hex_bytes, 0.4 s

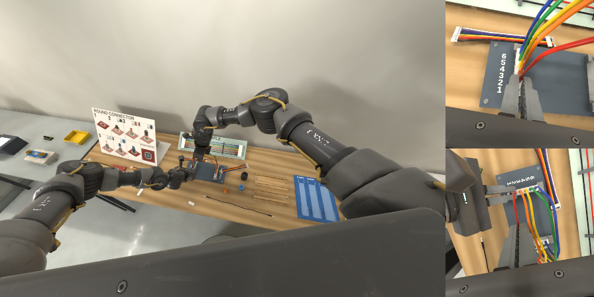R -121 655 422, -21 98 4, 19 0 98, 2. L -182 775 418, 17 76 63, 96 1 -27, 5. Base. Camera 831, 0 80 59, 100 0 0

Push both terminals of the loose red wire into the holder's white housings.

800800800800800800FFF7F1804819800800800FFF800800800
